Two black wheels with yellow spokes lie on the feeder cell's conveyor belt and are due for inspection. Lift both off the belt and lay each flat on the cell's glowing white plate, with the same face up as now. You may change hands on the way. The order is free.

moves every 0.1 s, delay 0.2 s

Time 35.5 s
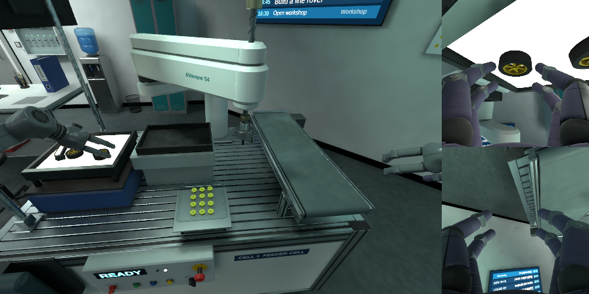C535 R644595355512579560402500520088t522446676i522553676m478553676r478447676e635522211 L370619414524579557408500539074t522547676i522453676m478454676r478546676e367556272

L497468494e497485493
L497461490m500497500
L494464484t500510500i500490500m500490500r500510500
L490472478t500511500i500489500m500489500r500511500
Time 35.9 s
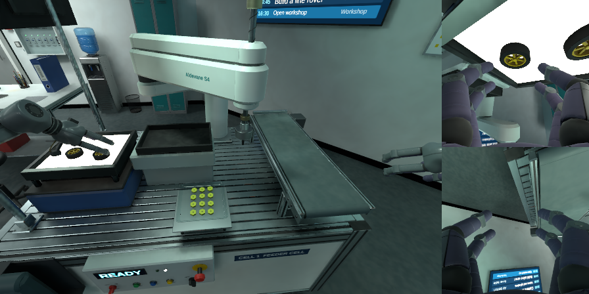C535 R644595355512579560402500520088t522446676i522553676m478553676r478447676e635522211 L369611413524579557408500539087t522553676i522447676m478447676r478553676e366552270

L486478469
L483482461
L482485458
L484487461
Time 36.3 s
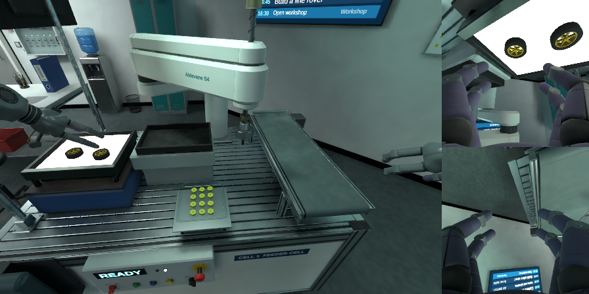C535 R644595355512579560402500520088t522446676i522553676m478553676r478447676e635522211 L365597403524579557408500539107t522563676i522437676m478437676r478563676e361548260

L488491470
L492495480
L496498491
hold
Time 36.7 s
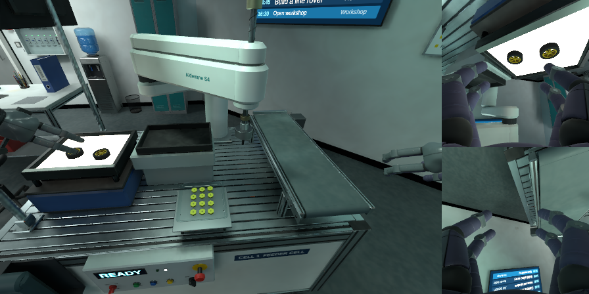C535 R644595355512579560402500520088t522446676i522553676m478553676r478447676e635522212 L359592387524578557408500538109t522564676i522436676m478436676r478564676e356551245

L500500500
hold
hold
hold
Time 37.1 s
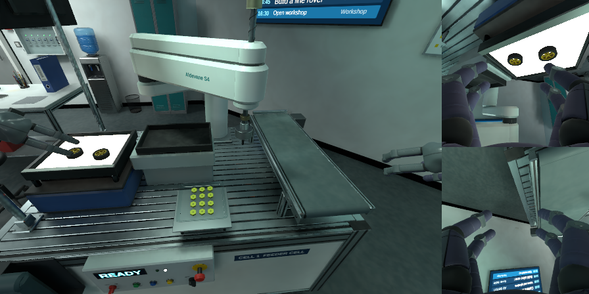C535 R644595355512579560402500520088t522446676i522553676m478553676r478447676e635522211 L357591385524579557408500539109t522564676i522436676m478436676r478564676e356551242

hold
hold
hold
hold
